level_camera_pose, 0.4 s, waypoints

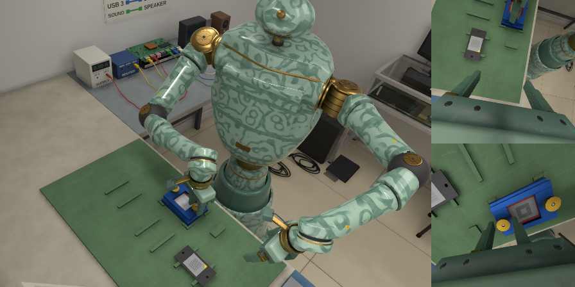R 54 873 646, 0 100 0, -55 0 83, 37. L 226 793 477, -36 87 35, 69 -1 73, 93. Base. Camera 935, 9 68 73, 99 -13 0
R513718412500600500445500583037 L557698369464587535569499573093 B500500500

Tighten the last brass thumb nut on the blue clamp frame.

R514718412501600500400501507037
